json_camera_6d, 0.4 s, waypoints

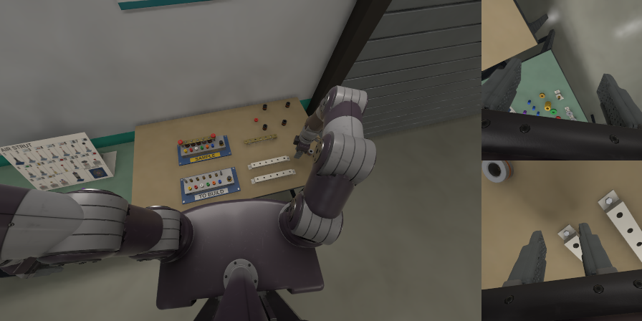R 300 -43 906, -1 47 88, -29 84 -45, 42. L -492 254 496, 1 46 89, -37 83 -43, 94. Base. Camera 867, 0 -46 -89
{"right": {"position": [0.300, -0.043, 0.906], "rotation": [0.955, 0.266, -0.128, -0.295, 0.843, -0.450], "gripper": 0.042}, "left": {"position": [-0.492, 0.254, 0.496], "rotation": [0.930, 0.323, -0.175, -0.367, 0.827, -0.425], "gripper": 0.094}, "base": [0.000, 0.000, 0.000]}

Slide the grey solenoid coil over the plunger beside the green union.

{"right": {"position": [0.393, -0.065, 0.937], "rotation": [0.981, -0.171, 0.094, 0.195, 0.868, -0.457], "gripper": 0.042}, "left": {"position": [-0.491, 0.253, 0.496], "rotation": [0.930, 0.323, -0.175, -0.367, 0.827, -0.426], "gripper": 0.094}, "base": [0.000, 0.000, 0.000]}
